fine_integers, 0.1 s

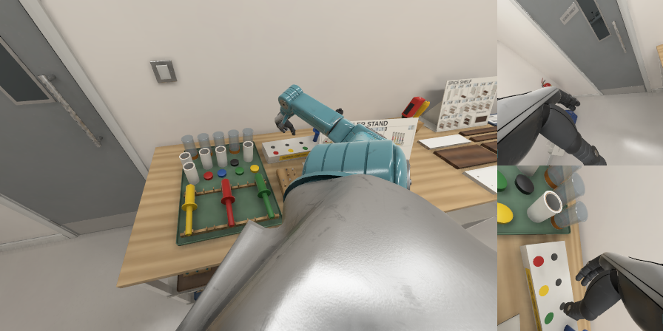R 268 -733 167, -42 -34 -84, 87 -43 -26, 46, tips 15 17 124, 21 77 126, 4 77 126. L 458 334 529, 0 0 -100, -100 0 0, 96, tips 15 12 123, 21 -106 124, 4 -106 125. Base. Head -58 46. Camera 78 -68 617, 37 -59 -72, -85 -53 0
26809,-73303,16664,24650,16580,-8676,4578,1500,1653,12438,2101,7720,12568,363,7743,12569,45838,33449,52894,22204,-22208,13,9600,1515,1199,12309,2120,-10565,12424,411,-10619,12530,0,0,0,-10146,7991

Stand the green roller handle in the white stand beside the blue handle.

27524,-70598,16285,24117,18635,-7364,4563,1511,1662,12440,2094,7706,12562,370,7724,12562,45831,33436,52901,22204,-22214,15,9600,1515,1199,12309,2120,-10565,12424,411,-10619,12530,-15,-13,0,-10142,7991
